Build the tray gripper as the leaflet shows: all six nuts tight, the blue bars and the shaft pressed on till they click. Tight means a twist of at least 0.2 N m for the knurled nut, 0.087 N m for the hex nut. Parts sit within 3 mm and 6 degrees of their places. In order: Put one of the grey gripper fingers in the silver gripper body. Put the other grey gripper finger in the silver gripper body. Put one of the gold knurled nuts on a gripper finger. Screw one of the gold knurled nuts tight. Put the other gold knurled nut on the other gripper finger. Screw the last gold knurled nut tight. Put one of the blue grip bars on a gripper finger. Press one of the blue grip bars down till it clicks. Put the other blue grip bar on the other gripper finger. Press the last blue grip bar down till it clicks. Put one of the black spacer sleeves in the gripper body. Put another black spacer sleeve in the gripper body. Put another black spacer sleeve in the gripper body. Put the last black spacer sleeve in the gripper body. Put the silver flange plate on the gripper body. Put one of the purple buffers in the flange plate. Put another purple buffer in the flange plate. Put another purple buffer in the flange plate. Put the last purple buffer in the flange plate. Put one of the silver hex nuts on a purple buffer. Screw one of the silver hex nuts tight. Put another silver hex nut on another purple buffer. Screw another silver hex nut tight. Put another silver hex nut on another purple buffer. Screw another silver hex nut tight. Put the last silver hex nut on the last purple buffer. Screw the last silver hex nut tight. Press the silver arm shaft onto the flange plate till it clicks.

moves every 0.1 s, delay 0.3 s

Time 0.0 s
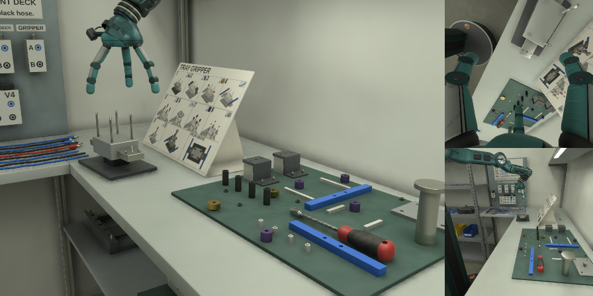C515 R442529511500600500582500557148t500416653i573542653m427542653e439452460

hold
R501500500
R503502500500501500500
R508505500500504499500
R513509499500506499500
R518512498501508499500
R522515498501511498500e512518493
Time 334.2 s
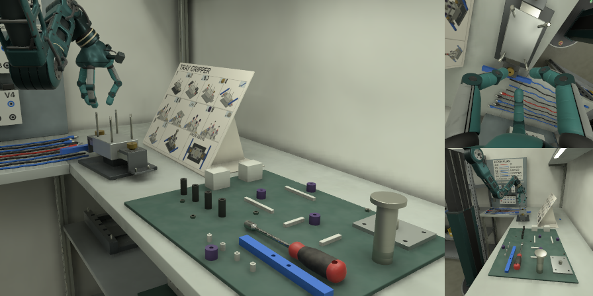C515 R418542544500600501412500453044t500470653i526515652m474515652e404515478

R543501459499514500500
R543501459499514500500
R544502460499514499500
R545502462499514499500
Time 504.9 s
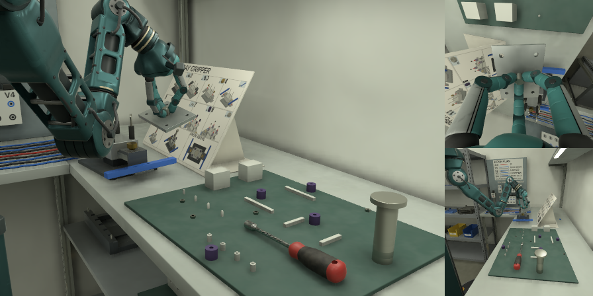C515 R465540501510595529402514488009t500487651i513508652m491505651e437542443

R467498533494499504500t501529480i463476465m534482469
R470498531492499503500t501529480i463476465m534482470
R472498528491499502500t501529480i462476465m534482470
R477498523490500502500t501529480i462476465m534483470
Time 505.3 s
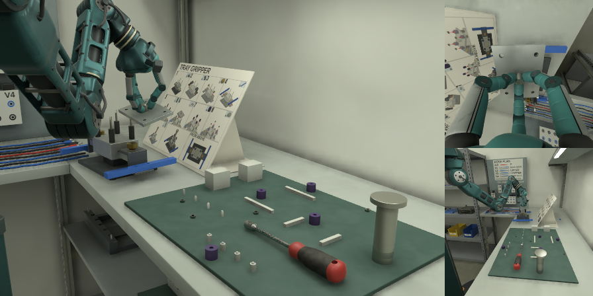C515 R451540515505597525401509486009t500487651i513508652m491505651e430535451

R480498519490500502500t501529480i462476465m534483470
R483498516490500502500t501529480i462476465m534483470
R483497515492499501500t501529480i462476465m534483470
R481497516495499500500t501529480i462476464m534483470
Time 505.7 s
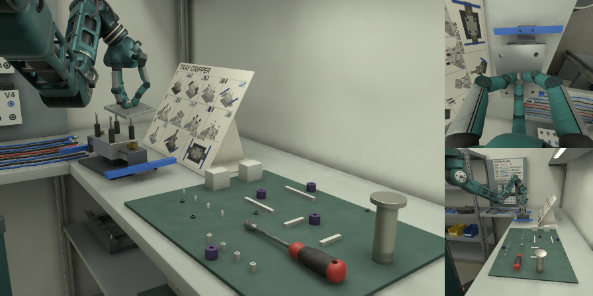C515 R440540526502599511401503484009t500487651i513508652m491505651e424522461

R479498518498500500500t501529480i462475464m534483470
R480499518t501529480i462475464m534483470
R485499515t501529479i462475464m534483470
R492499508t501529479i462475464m534483470
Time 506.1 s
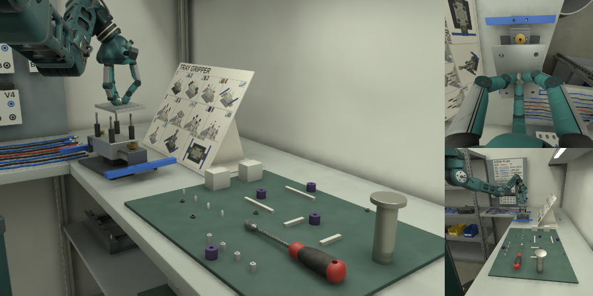C515 R432540532501600500401501483009t500487651i513508652m491505651e421507467

R497498503t501529480i463475465m534483471
Rt501529480i463476465m534483471
Rt501529480i463475465m534483471
R501500500t501529480i462475464m534483471
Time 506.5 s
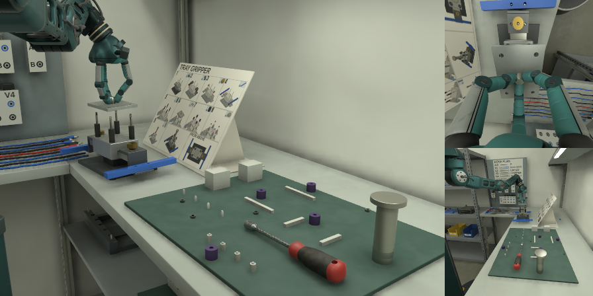C515 R427540537501600500401501484009t500487651i513508652m491505651e417496470

R501505501500501500500t501529480i462475464m534483471
R500511502500502501500t501529480i462475464m534483471
R500511501t502529480i462475464m534484471
R500509500500501500500t502529480i462475464m534484471
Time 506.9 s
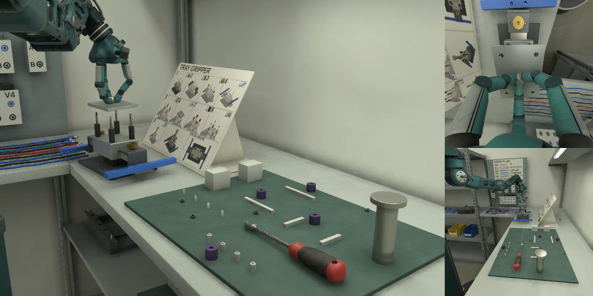C515 R427540538501600500401501484009t500487651i513508652m491505651e417495470

R500507500t502529479i463475464m534484471
R500505500t502529479i463475464m534484471
R500503500t502529480i462475464m534484472
Rt502529480i462475464m533484472
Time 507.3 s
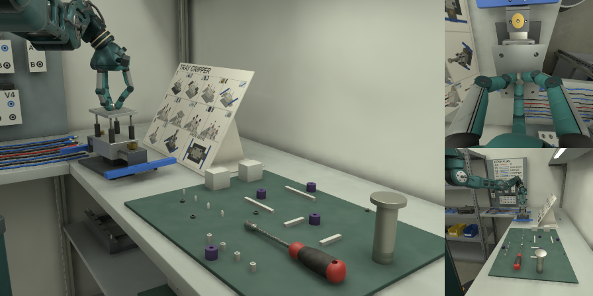C515 R427545538500600500401500486009t500487651i513508652m491505651e417495470

Rt502529480i462475464m533484472
Rt502529480i463475465m533484472
Rt502529480i463475465m533484472
Rt502529480i463475464m533484472
R501499499t502529480i463475464m533484472
Rt502529480i462475464m533484472
Rt502529480i462475464m533484473
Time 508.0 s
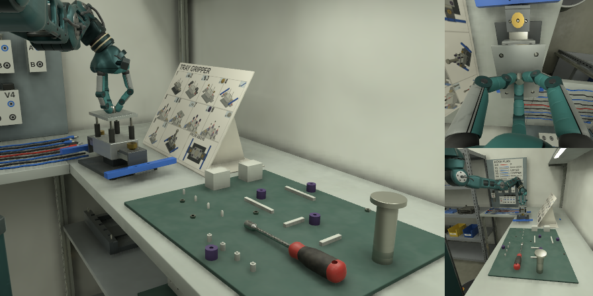C515 R427546538500600500401500486009t500487651i513508652m491505651e417495470

R500500500t502529480i462475464m533484473
R500502500t502529480i463475464m533484473
R500502500t502529480i463475464m533485473
R500502499t502529480i462475464m533485473
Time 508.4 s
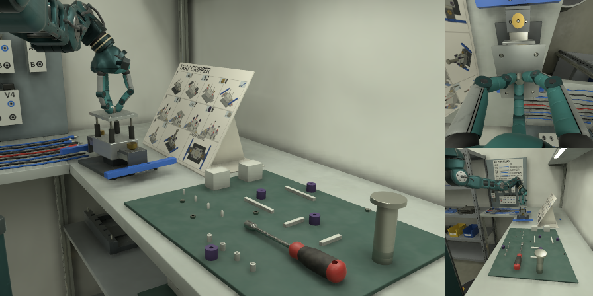C515 R427546538500600500401500486009t500487651i513508652m491505651e417496470

R500501499t502529480i462475464m533485473
Rt502529480i462475464m533485473
Rt502529480i463475464m533485473
Rt502529480i463475464m533485473
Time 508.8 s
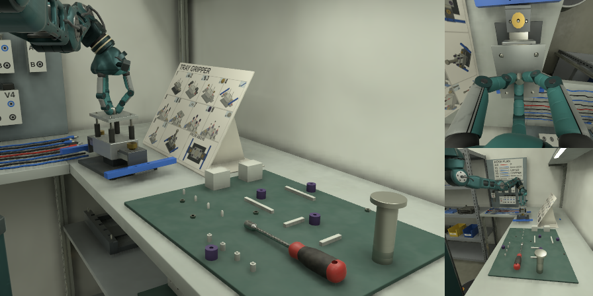C515 R427547538500600500401500486009t500487651i513508652m491505651e417496470

R500500500t502529480i462475464m533485473
R500503500t502529479i462475463m533485473
R500505500t502529479i462475463m533485473
R500507499t502529480i463475464m533485474
R500507499t502529480i463475464m533485474
R500507500t502529480i463475464m533485474
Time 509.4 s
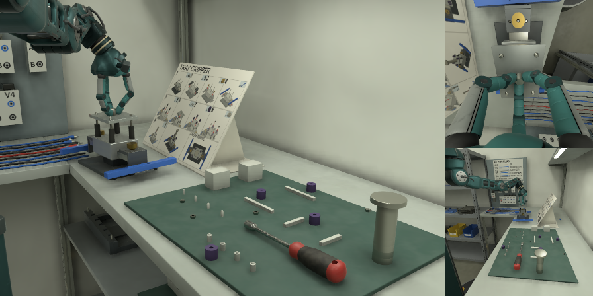C515 R427548538500600500401500486009t500487651i513508652m491505651e417496470

R500506500t502529480i462474463m533485474
R500503500t502529480i462474463m533485474
Rt502529480i463475464m533486474
Rt502529480i463475465m533485474
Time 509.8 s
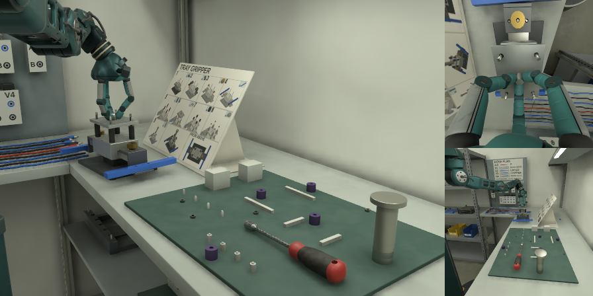C515 R427551538500600500401500486009t500487651i513508652m491505651e417497470

Rt502529480i463475465m533486474
Rt502529480i463475464m533486474
Rt502529480i463475464m533486474
R500501500t502523486i470480476m526488482
Rt500508496i489492494m510496495
Rt500499500i500500501m499500500
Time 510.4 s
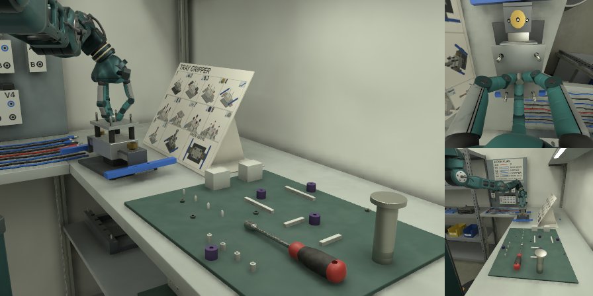C515 R427552538500600500401500486009t500487651i513508652m491505651e417497470

Rt500499500i501501500
Rt500499500i501501500m499501500
Rt500499499i502501499m499501499
Rt500495500i505503500m494503500
Rt500490500i508504500m489506500
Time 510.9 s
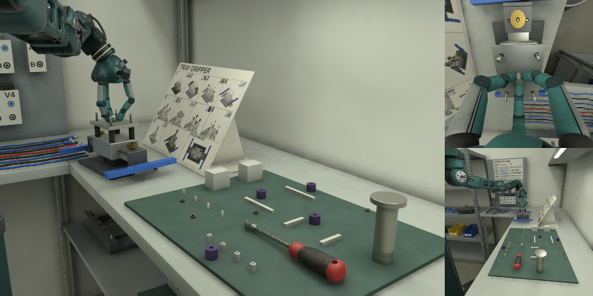C515 R427552538500600500401500486014t500484652i515508652m489506652e417497470

Ri508505501m488507501
Rt500494501i507504501m489506500
Ri505503501m492504500
Rt500501501
Rt500501500i500500499m499500500
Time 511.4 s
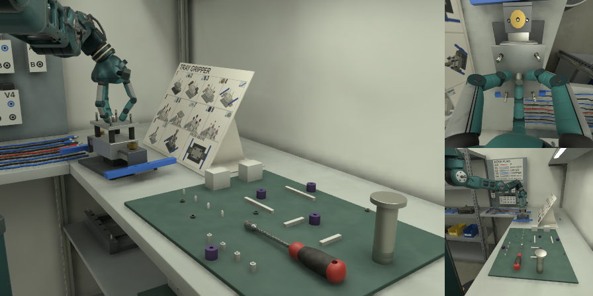C515 R427552538500600500401500486030t500476652i520512652m481511652e417497470

Rt500511496i485492494m515491495
Rt500521489i472484484m528484485
Rt500526485i467481478m534480478
R500499500t500491504i509505505m493504505
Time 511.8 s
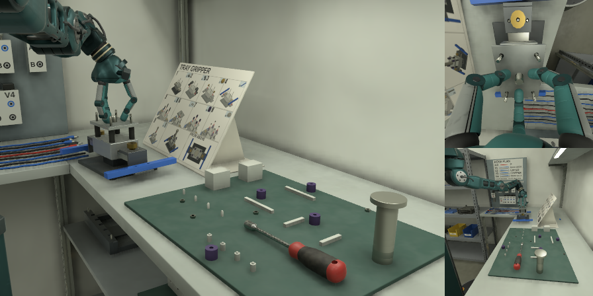C515 R427552538500600500401500486039t500475652i524514652m474515652e417497470

Rt500488506i512507507m488507508
Rt500481506i519511507m480511508
Rt500486502i514508503m486508503
Rt500490500m493504500
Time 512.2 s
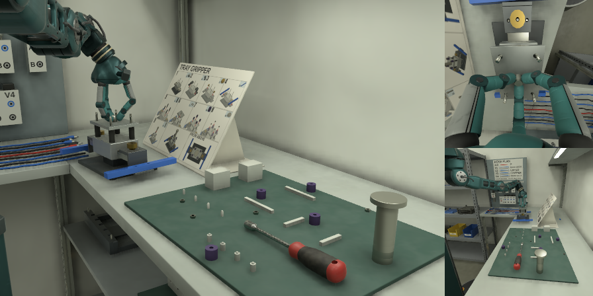C515 R427553538500600500401500486012t500485648i512507648m489506646e417497470

Rt500498499i506503500m498501499
Rt500502499m500500499
Ri504502500
Rm501500500
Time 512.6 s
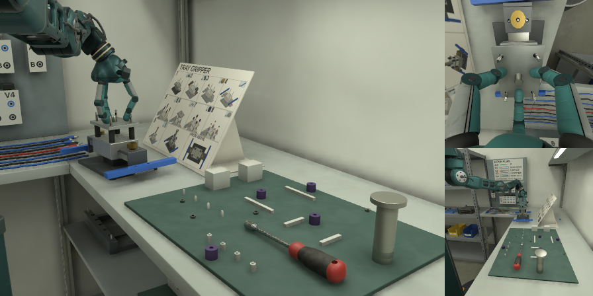C515 R427552538500600501401500486049t500466653i527516653m472516653e417497470

Rt500501500
Ri502501500
Ri501500500
hold
R500495500t500505500i497498500m505497500
R500485500i496498500
R501475499t500505500
R503470497i496498500
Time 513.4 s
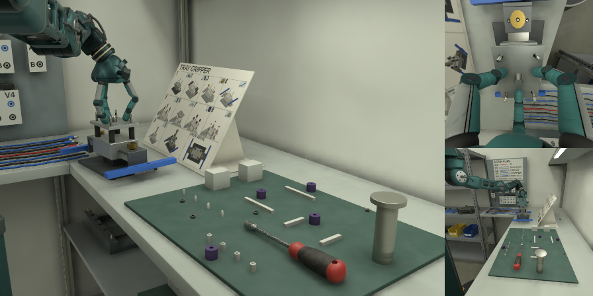C515 R427552538500600500401500486049t500468652i530517652m472516653e417497470

R508476493i496498500m501499500
R513486488499499500500i496498500
R517496484500498500500t500502499i498499499m503498499
R519500482501497500500t500507498i494496498m508495497
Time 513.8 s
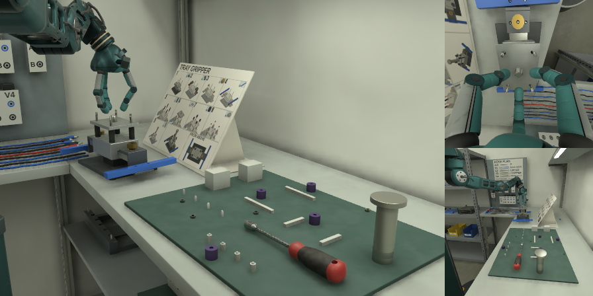C515 R428544537500600500401500486039t500474652i526515652m477513653e418497470

R520501482503497500500t500501500i499499500m500500501
R519501482505498500500t500498501m498501501
R520502481507498499500
R522502478508498498500
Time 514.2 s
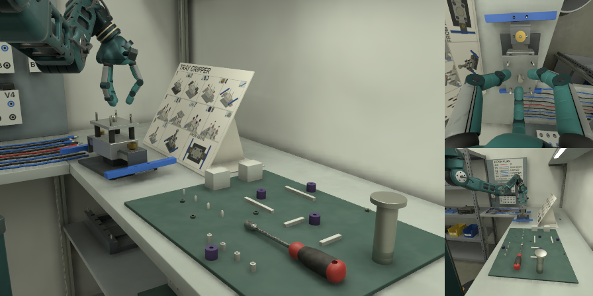C515 R434540532500600501401500483032t500476652i522513651m480511652e421508467

R526502474508497498500
R531502470507497498500
R535503465505496498500
R537503461503496497500
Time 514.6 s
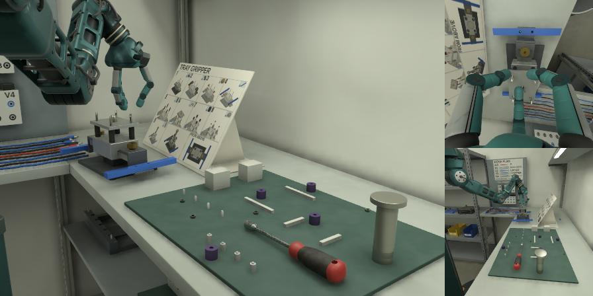C515 R442541524501599511402503480034t500475653i522512652m479512653e426523460

R539504459501496496500
R541505461499496497500
R544508464496495498500
R547510468492495499500
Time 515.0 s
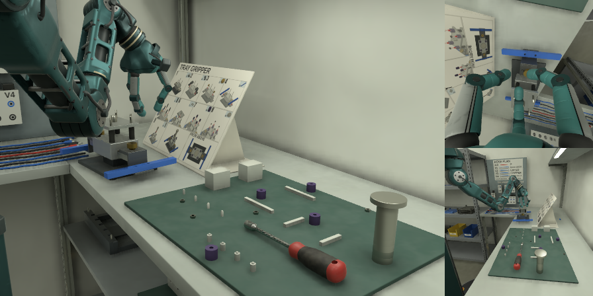C515 R456542510503598520403508476034t500475653i522513652m478513653e433536450

R549513472490495500500
R550516475490494502500
R550519478491494502500
R551520480492495502500
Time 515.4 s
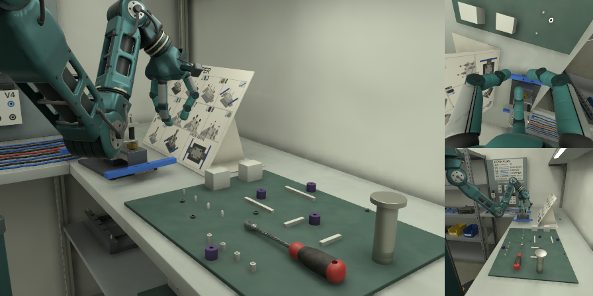C515 R474545494505599515406510469034t500475653i522513652m478513653e443542442

R550521481495495502500
R551522482498495502500
R549524483499495501500
R549524484500495500500
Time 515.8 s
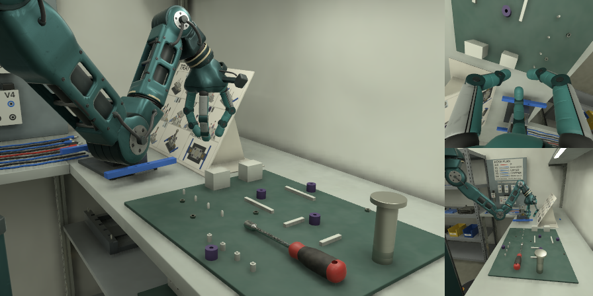C515 R495552484501600502408502460034t500475653i522513652m478513653e455543436

R540523488501496499500
R525522493501497499500
R511518497
hold
